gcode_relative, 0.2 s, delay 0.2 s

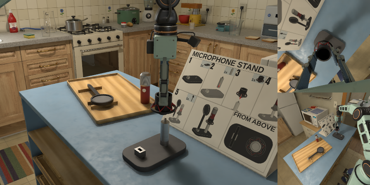R 520 -428 187, 0 0 -100, -68 -73 0, 49. Base. Camera 8 -957 490, 57 73 -37, 79 -62 0

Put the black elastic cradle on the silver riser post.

G91 G1 X0.1 Y-0.5 Z-0.2 A0.0 B0.0 C0.0 S39.6
